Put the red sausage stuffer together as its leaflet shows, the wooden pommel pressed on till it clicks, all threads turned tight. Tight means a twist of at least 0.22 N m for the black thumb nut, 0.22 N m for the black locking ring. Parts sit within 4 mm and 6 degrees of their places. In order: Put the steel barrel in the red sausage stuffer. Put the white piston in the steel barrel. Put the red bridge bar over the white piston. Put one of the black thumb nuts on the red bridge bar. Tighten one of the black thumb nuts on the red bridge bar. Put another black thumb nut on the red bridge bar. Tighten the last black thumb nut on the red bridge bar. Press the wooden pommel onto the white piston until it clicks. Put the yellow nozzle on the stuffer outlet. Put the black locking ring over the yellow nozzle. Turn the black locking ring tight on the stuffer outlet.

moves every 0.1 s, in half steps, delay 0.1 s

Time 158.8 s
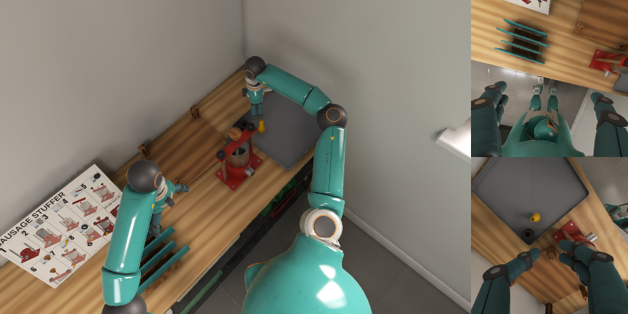C562 R508756437501600499509499400030t500476645i512523646m488523646e565704389 L444712320500600500553500585126t500575645i512426647m488426647e434684254

R525590545501578502500
R522584540501572502500m500501500
R519572532500560500500
R512550521502542499500
R508530512502526499500
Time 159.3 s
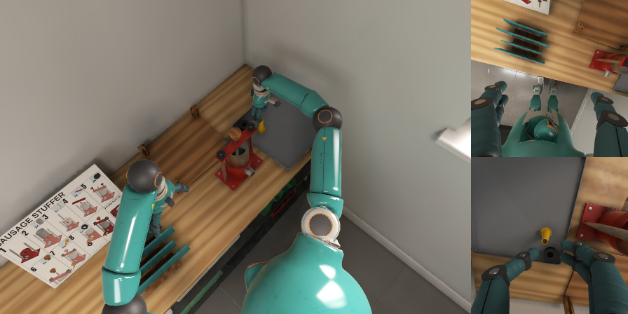C562 R515778447500600499447500415033t500474645i512524646m488524646e563710391 L444712320500600500553500585126t500575645i512426647m488426647e434684254

R504514505500512500500
hold
hold
hold
R501508502
R501520504502500501500
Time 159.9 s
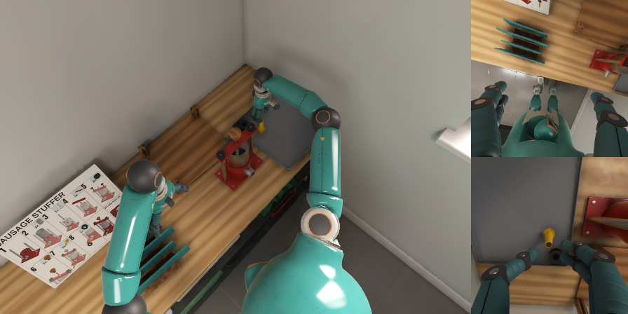C562 R515781448500600499440500420033t500474645i512524646m488524646e563712392 L444712320500600500553500585126t500575645i512426647m488426647e434684254

R502538506
R502552506
R499560504500498500500
R501560502
R500554500
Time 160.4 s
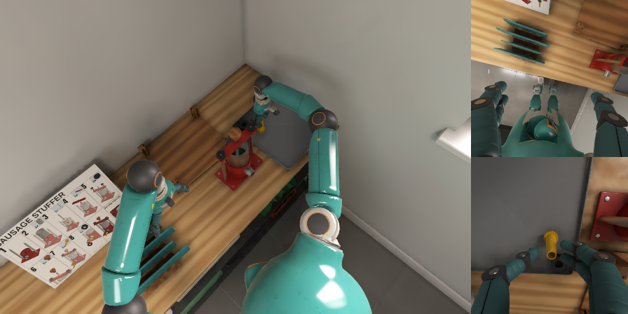C562 R516794450500600500440500420033t500474645i512524646m488524646e561716393 L444712320500600500553500585126t500575645i512426647m488426647e434684254

R500546500e488512503
R500536500e490506501
R498524501
R500512500
hold
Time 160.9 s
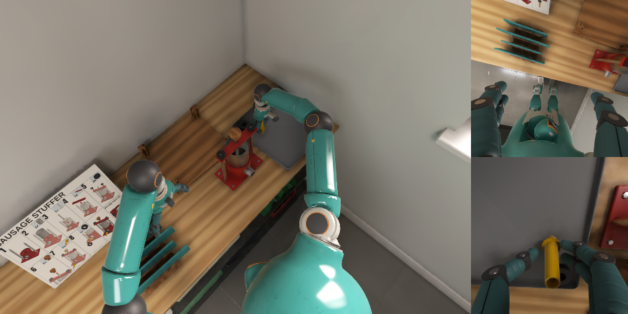C562 R515804450500600500440500420033t500474645i512524646m488524646e558719394 L444712320500600500553500585126t500575645i512426647m488426647e434684254

hold
Rt500504500i500496500m500496500
Rt500505500m500495500
Ri500495500
Rt500505500i500495500m500495500
Rt500505500i500495500m500495500
